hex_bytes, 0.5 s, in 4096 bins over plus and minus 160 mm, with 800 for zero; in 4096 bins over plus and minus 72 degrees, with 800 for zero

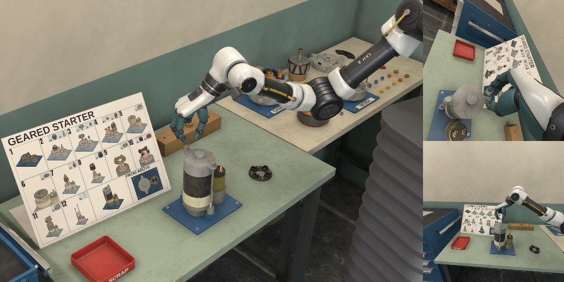R -13 869 1319, 0 100 0, -95 0 -31, 18, tips 15 30 125, 24 63 126, 6 64 125, -10 40 66, -22 39 60. Base. Camera 1107, 3 56 83, 100 -5 0

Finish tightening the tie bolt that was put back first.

8F77AC7418017FA5E7D00800800800800800800800800800800800800800800800800800800
